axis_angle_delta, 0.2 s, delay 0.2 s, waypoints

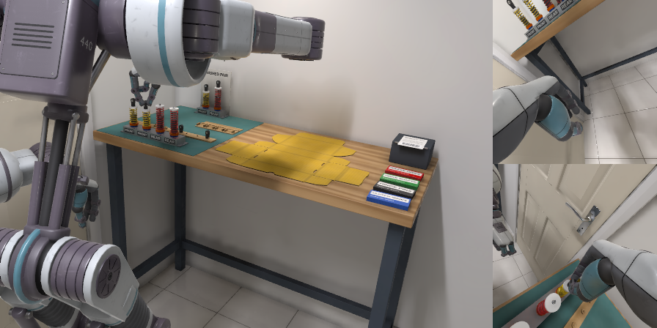R 610 117 979, 0 -2 -100, -17 98 -2, 0, tips 21 47 152, 25 70 154, 9 55 86. L 274 169 688, 0 0 -100, -100 0 0, 20, tips 22 -38 153, 30 -78 154, 6 -78 154. Base. Camera -753 -479 1333, 92 16 -36, 19 -98 6

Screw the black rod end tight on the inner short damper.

right position: 0.0 -0.1 0.0; rotation: 0.03 0.00 -1.00 29.5; gripper: 0.0; thumb: 0.2 1.6 -0.6; index: 0.3 -1.7 -0.7; middle: 0.0 0.0 -0.6
left position: 0.0 0.0 0.0; rotation: -0.34 -0.94 0.06 0.2; gripper: 2.0; thumb: 0.0 0.0 0.0; index: 0.0 -0.1 0.0; middle: 0.0 0.0 0.0
base: 0.0 0.0 0.0
